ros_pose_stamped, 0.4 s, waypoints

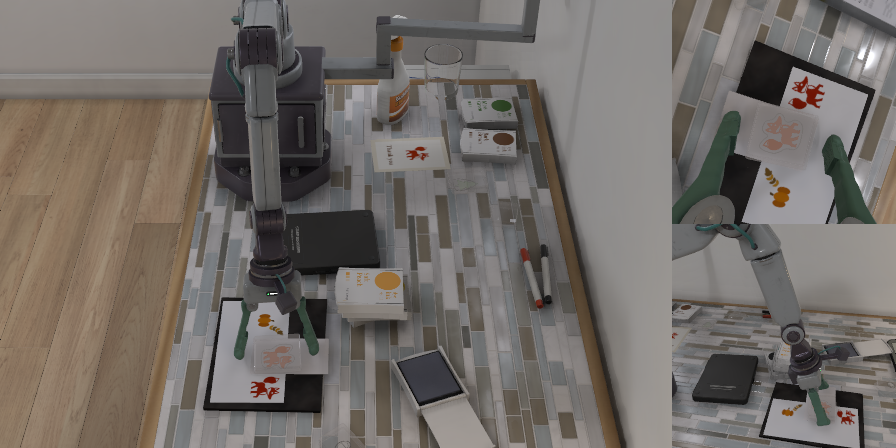R 500 36 32, 34 3 -94, 8 -100 0, 100. Camera 1559 163 1229, -75 -2 -66, -2 100 -1
pose: {position: {x: 0.5001, y: 0.0362, z: 0.0319}, orientation: {x: -0.984, y: -0.040, z: -0.175, w: 0.009}}
gripper: {position: 0.1000}

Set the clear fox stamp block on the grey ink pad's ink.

pose: {position: {x: 0.5006, y: 0.0359, z: 0.0308}, orientation: {x: -0.984, y: -0.039, z: -0.176, w: 0.009}}
gripper: {position: 0.0600}
